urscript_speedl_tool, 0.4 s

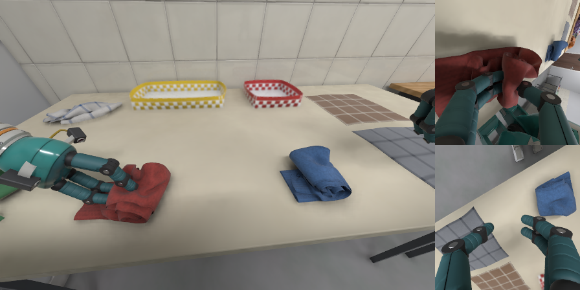R 354 123 175, 1 100 0, -94 1 33, 45, tips 0 -32 146, 12 30 147, -12 30 147. L -170 234 154, 75 66 3, 66 -75 3, 9, tips 0 15 145, 12 -12 145, -12 -12 145. Base. Head 0 40. Camera 1050, 0 64 77, 100 0 0

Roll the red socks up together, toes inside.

speedl(in_tool([0.000, 0.000, 0.000, 0.00, 0.00, 0.00]), a=5) # right
rq_move(164) # right
set_thumb([0.000, 0.000, 0.000]) # right
set_index([0.000, 0.000, 0.000]) # right
set_middle([0.000, 0.000, 0.000]) # right
speedl(in_tool([-0.001, -0.005, -0.007, 0.33, 0.00, -0.01]), a=5) # left
rq_move(208) # left
set_thumb([0.000, 0.043, 0.015]) # left
set_index([0.000, -0.037, 0.010]) # left
set_middle([0.000, -0.037, 0.010]) # left
set_base([0.000, 0.000, 0.000])
set_head([0.00, 0.00])
